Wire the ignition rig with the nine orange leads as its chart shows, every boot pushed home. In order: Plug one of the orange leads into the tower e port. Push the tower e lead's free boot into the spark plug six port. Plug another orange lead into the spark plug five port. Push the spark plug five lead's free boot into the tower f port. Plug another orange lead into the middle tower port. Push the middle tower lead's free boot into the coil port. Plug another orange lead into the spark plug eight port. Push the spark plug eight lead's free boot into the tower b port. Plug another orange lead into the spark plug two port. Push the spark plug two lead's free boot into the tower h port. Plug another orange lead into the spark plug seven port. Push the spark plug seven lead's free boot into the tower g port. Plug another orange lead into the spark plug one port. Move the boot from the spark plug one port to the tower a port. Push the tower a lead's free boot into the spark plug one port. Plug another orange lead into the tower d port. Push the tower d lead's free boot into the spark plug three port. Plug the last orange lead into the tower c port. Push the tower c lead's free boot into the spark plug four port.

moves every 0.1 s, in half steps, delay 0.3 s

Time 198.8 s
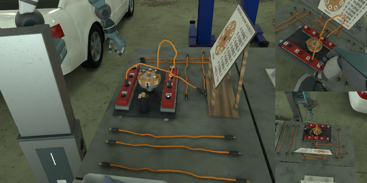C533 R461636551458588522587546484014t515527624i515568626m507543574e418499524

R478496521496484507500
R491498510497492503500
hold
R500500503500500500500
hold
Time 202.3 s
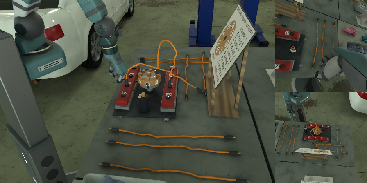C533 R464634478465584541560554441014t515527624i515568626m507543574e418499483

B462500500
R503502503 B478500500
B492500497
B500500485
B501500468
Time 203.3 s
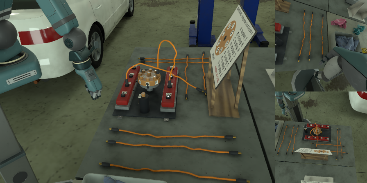C533 R446634452470584545554554435014t515527624i515568626m507543574e402499464

B500500444
B500500458
B500500475
R501500501
R501500501
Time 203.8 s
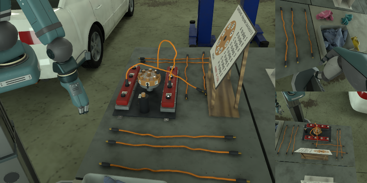C533 R440634432480584550538554425014t515527624i515568626m507543574e399499453

hold
hold
hold
R508500510497494495500t500497501i500503500
R517498520492488490500
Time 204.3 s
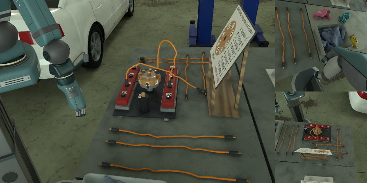C533 R440634430482584551536554424014t515527624i515568626m507543574e399499451

R527498535489482485500i500502500
R535498548486476479500
R549500563483468471500
R558500576480464466500
R567504593478458459500
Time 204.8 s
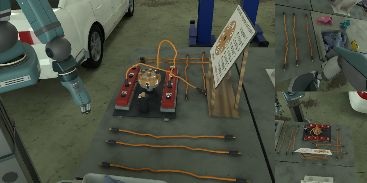C533 R444634435484588544547546425018t515524625i515571626m507543574e398498454

R566504589482462460500
R541504556492476476500
R517502523
hold
R499500504501500499500
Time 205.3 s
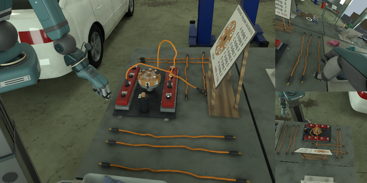C533 R459635453501597525580514441018t515524625i515571626m507543574e403499463

hold
R501500501
hold
R501500499503500505500
R501500501503500511500
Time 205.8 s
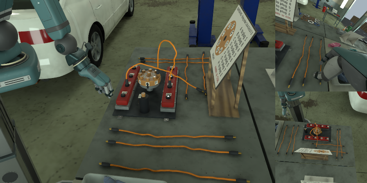C533 R460635454502597525580513442018t515524625i515571626m507543574e404499463

R503500500504500514500
R501500499504500514500
R501500499
hold
hold
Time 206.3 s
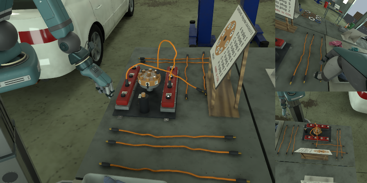C533 R460635454494596528579522442018t515524625i515571626m507543574e404499463

hold
R509502508500498497500
R522502517498494496500
R538504529498488493500
R550506540497486489500
R564510552496482483500
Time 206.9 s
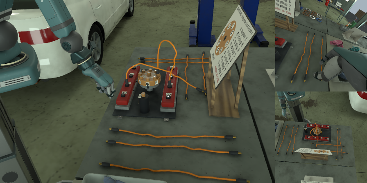C533 R462635455494596528580522444018t515524625i515571626m507543574e405499464

R573512563496478478500
R583516575496474472500
R587518586494472468500
R586520593494470462500
R583522599493470456500
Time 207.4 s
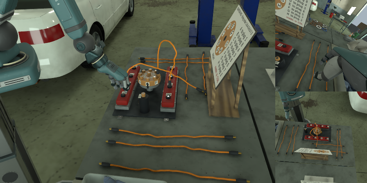C533 R477638466502597524589509456018t515524625i515571626m507543574e413503467

R575526602495470452500
R567528608496472451500
R558530612496472451500
R553530615497472452500
R546532617499474456500
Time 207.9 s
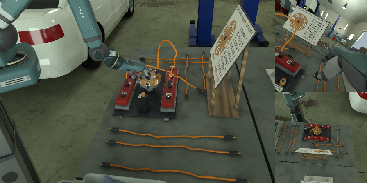C533 R501644493534591522594470484018t515524625i515571626m507543574e434520480

R540534620502476462500
R538538620504478469500
R537542617504480474500
R540546611505482480500
R547550604504486487500
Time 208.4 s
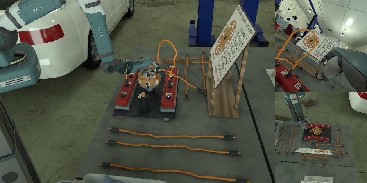C533 R514652522557576532579439504018t515524625i515571626m507543574e445544496

R549550589504488493500
R545548573501492496500
R540544555501494499500
R535538539
R525528526500498500500
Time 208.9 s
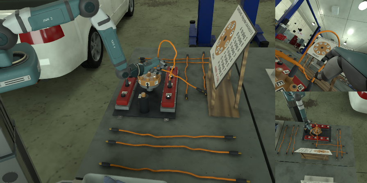C533 R526664547561568541571431511018t515524625i515571626m507543574e447566507

R516518515
R510508507
hold
hold
R499500499
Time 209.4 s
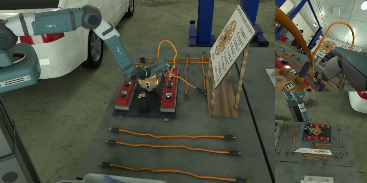C533 R532671554560568542571430512018t515524625i515571626m507543574e447576509

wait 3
R507506501
R516510503
R526516504
R529522507
R526526510501500499500
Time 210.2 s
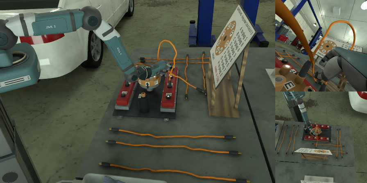C533 R533672554560568542571431512018t515524625i515571626m507543574e447577509

R521524516
R514518518500498500500
R505512515
R500506508
hold
